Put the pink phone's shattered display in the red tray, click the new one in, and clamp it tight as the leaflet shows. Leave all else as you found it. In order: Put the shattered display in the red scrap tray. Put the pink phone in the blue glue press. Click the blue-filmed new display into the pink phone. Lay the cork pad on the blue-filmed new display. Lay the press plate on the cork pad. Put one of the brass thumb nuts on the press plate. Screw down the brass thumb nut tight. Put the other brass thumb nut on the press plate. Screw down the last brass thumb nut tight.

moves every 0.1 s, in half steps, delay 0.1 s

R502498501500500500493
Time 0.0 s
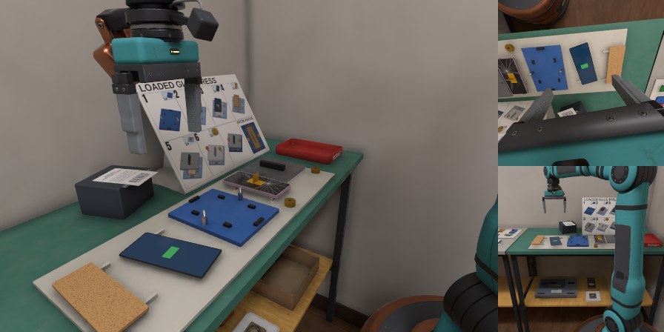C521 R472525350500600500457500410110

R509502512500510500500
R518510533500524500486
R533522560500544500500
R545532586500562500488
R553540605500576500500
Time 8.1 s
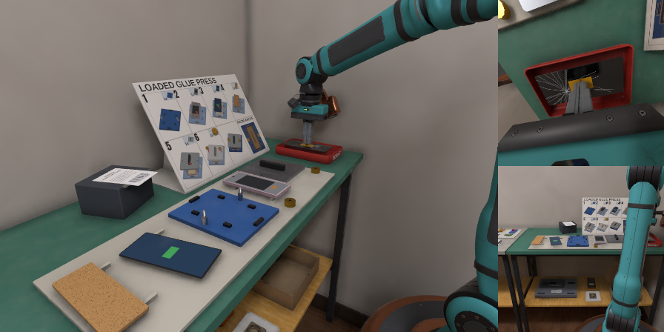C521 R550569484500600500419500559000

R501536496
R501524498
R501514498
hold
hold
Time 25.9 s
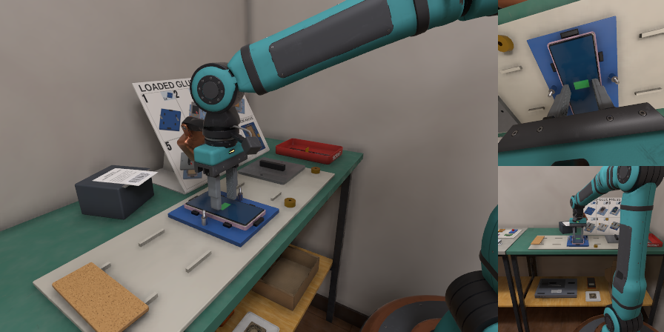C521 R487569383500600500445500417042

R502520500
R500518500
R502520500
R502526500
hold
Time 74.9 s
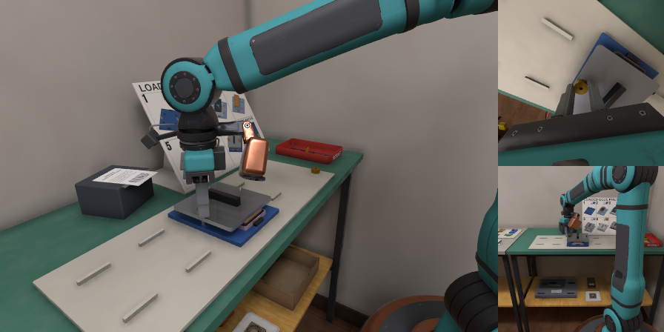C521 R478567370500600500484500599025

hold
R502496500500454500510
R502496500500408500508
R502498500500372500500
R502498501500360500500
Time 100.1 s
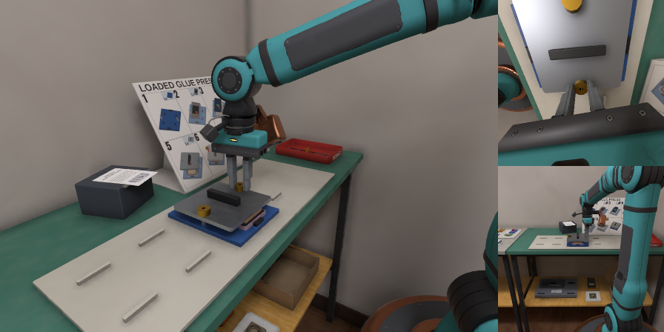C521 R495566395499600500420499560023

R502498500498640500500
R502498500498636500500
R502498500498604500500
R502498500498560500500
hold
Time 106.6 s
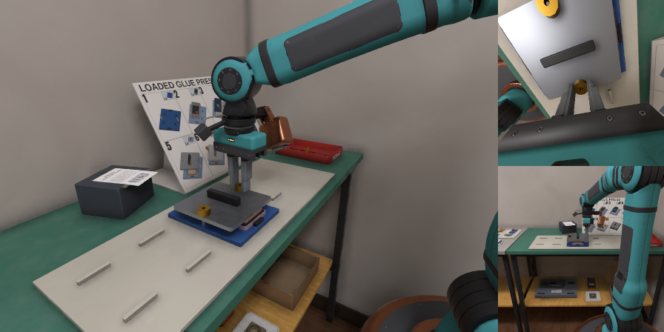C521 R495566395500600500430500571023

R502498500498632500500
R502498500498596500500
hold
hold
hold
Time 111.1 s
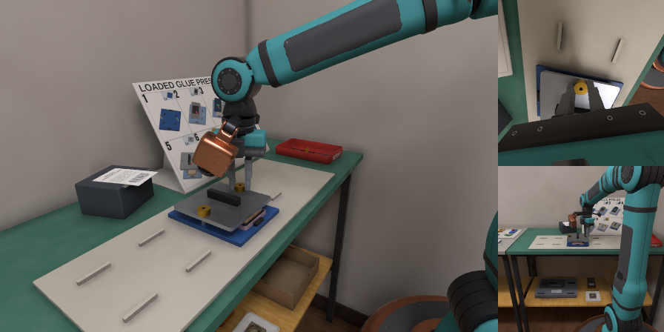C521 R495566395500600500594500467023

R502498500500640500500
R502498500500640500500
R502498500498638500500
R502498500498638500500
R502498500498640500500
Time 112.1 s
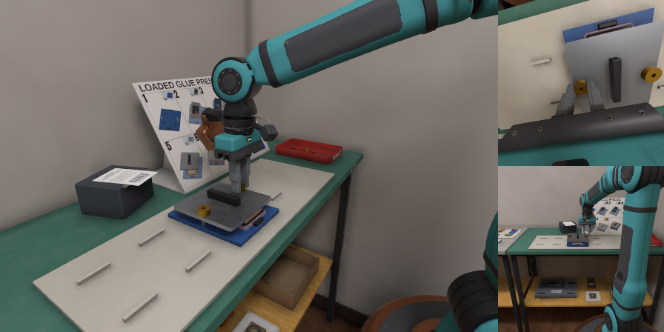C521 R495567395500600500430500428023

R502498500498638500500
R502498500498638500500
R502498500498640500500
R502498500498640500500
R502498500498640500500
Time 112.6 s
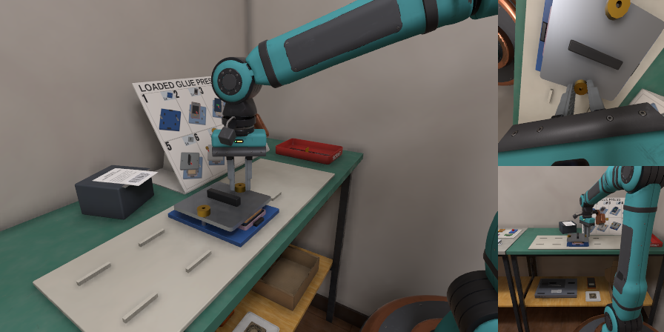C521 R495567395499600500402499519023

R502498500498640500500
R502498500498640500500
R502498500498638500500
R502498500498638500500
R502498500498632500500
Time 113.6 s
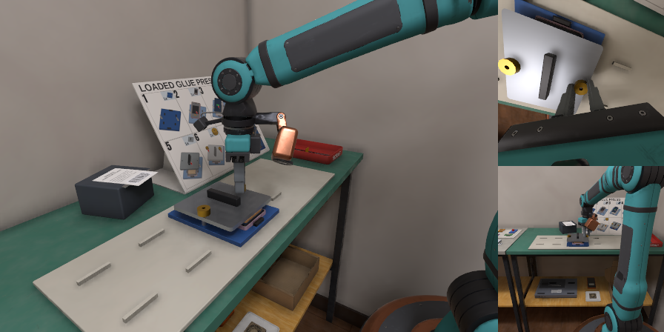C521 R495567395499600500504500600023

hold
R502498500500454500510
R502498500500408500500
R502498500500374500500
R502498500500362500500
R502498500500358500500
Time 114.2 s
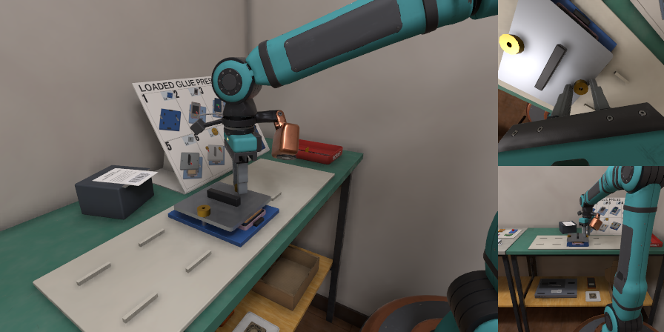C521 R495567395499600500456500590033

R502498500500356500500
R502498500500354500500
R502496500502354501500
R502496500502356501500
R502496500500356502500
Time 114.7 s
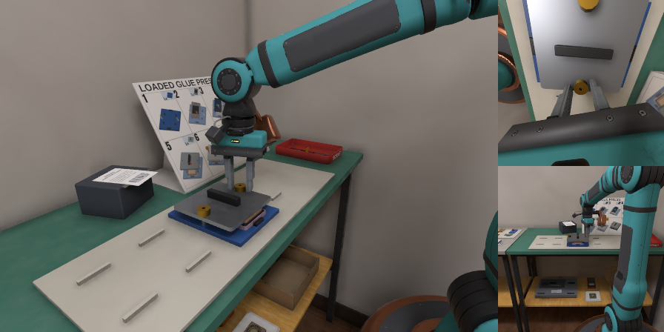C521 R495567395500600500400500508033

R502498500500356500500
R502498500500356500500
R502498500500356502500
R502498500500356502500
R502498500500356502500
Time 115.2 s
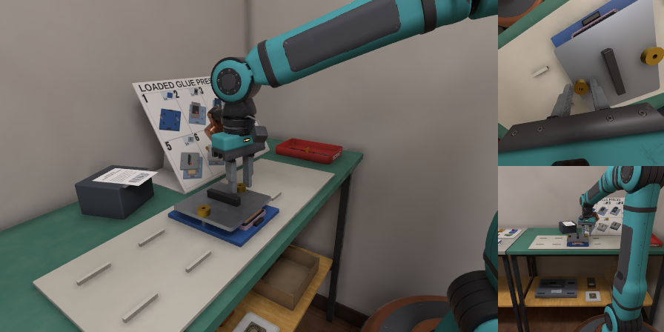C521 R495567395500600500442500419033

R502498500500356502500
R502498500500356500500
R502498500500356500500
R500498500500356500500
R500498500500356500500
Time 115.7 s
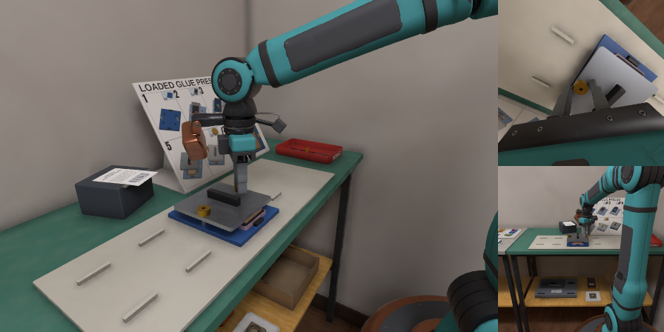C521 R495567395500600500540500408033

R502498500500354500500
R502498500500354500500
R502498500500356500500
R502498500500356500500
R502498500500356500500
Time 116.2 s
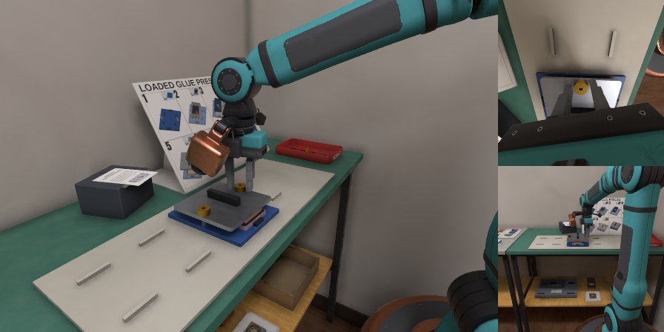C521 R495567395500600500599500488033

R502498500500366500485
R502498500500418500500
R502498500500480500500
R502498500500548500500
R502498500500592500500
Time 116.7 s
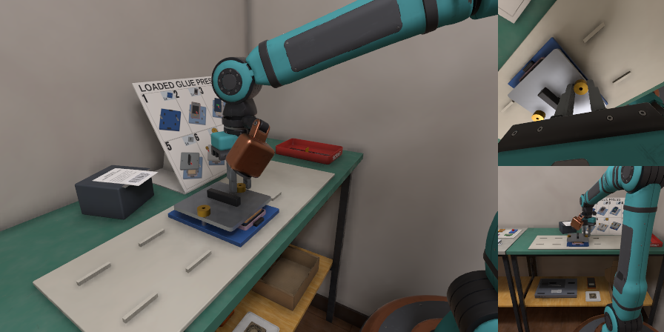C521 R495567395499600500588501548025

R502498500500618500490
R502498500500628500500
R502498500498630500500
R502498500498632500500
R502498500498632500500
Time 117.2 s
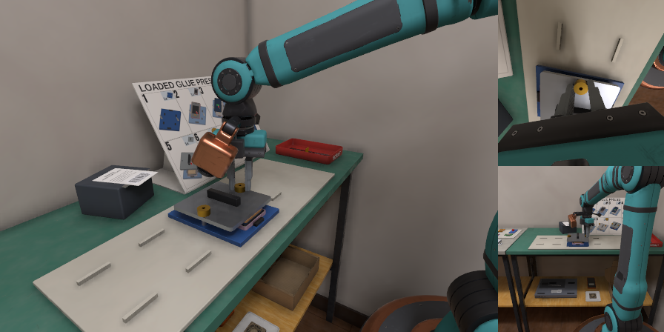C521 R495567395500600500594500466025

R502498500500632500500
R502498500500632500500
R502498500500632500500
R502498500500632500500
R502498500498630500500
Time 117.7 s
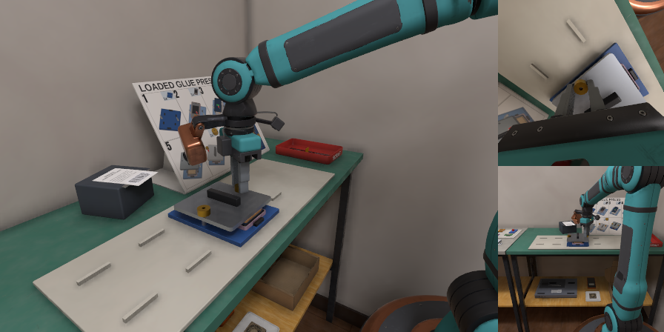C521 R495567395500600500528500404025

R502498500498630500500
R502498500498628500500
R502498500498618500500
R502498500500606500500
R502498500500598500500
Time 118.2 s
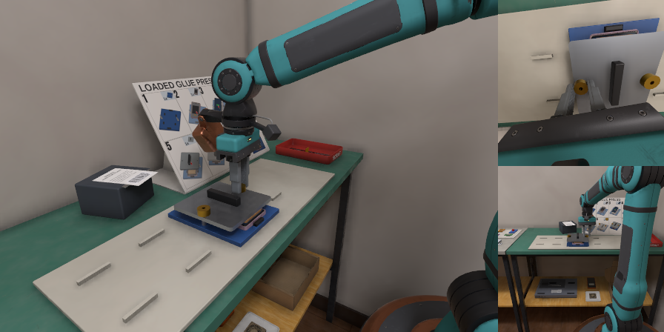C521 R495567395499600500442500418025

R502498500498594500500
R502498500498592500500
R502498500498590500500
R502498500500590500500
R502498500500588500500
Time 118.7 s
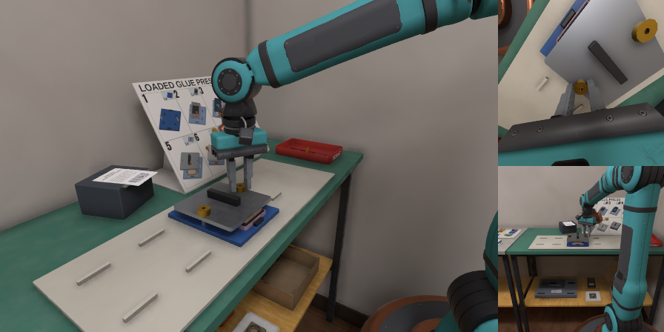C521 R495567395499600500404499471025

R502498500500572500500
R502498500500554500500
R502498500500538500500
R502498500500534500500
R502498500500534500500
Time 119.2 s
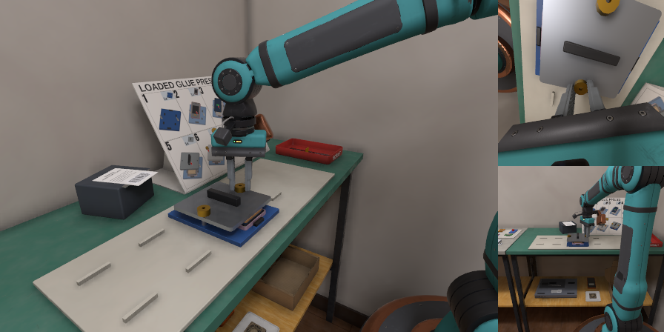C521 R495567395499600500401499515024

R502498500500496500500
hold
hold
hold
hold
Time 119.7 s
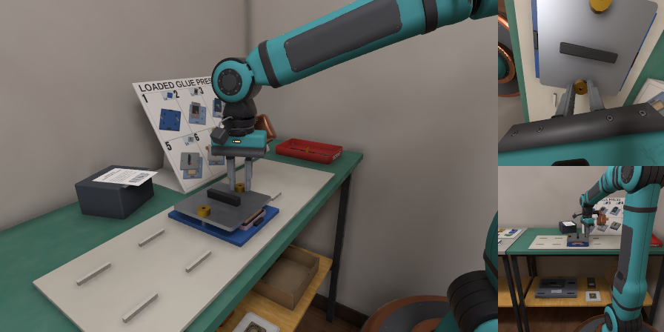C521 R495567395500600500401500517024

R502498500500498500513
hold
hold
hold
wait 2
R502478500
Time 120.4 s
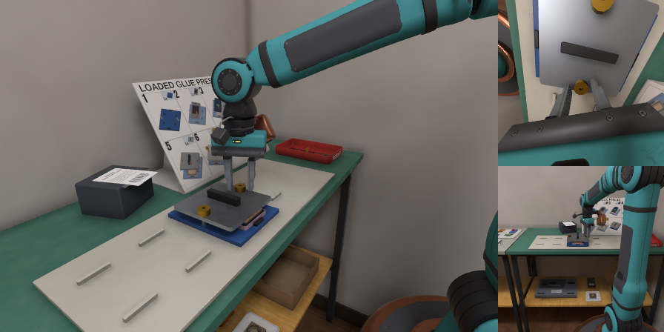C521 R495567395500600500401500516037

R504454499
R507424496
R513402495
R519390492
R522390489
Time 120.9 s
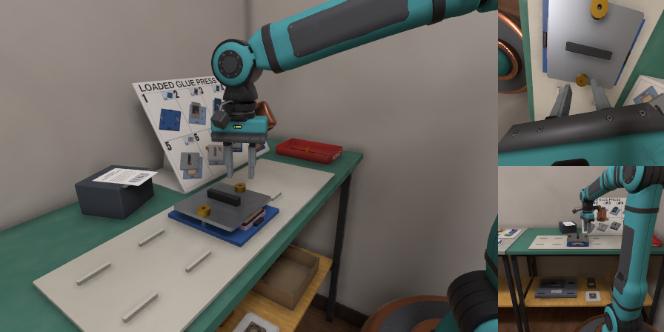C521 R496555395499600500401499516037

R522410489
R519432492
R511460495
hold
hold
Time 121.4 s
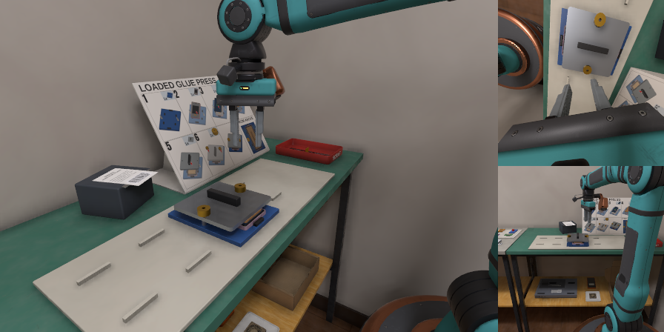C521 R499540393499600500401499516037

R502496500
hold
hold
hold
hold
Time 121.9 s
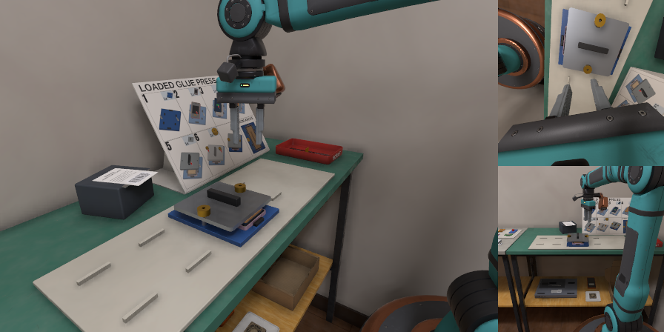C521 R499539393500600500401500516037

hold
hold
hold
hold
hold
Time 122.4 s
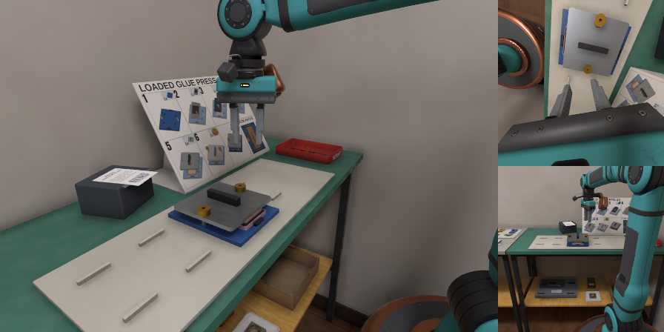C521 R499539393500600500401500516037

done
